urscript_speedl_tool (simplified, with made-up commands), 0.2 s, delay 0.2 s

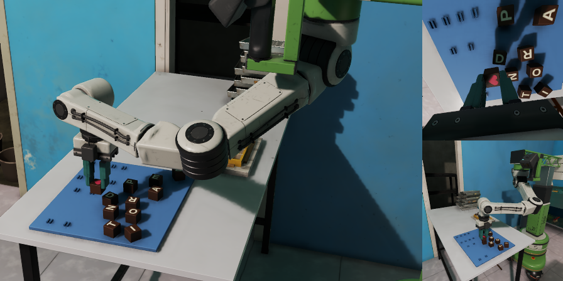R -252 722 1205, -1 100 0, 97 1 -25, 29. Base. Camera 811, 2 45 90, 100 -4 0

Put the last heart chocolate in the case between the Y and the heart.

speedl(in_tool([0.277, 0.060, 0.002, 0.02, -0.02, 1.70]), a=5)
rq_move(181)
set_base([0.000, 0.000, 0.00])
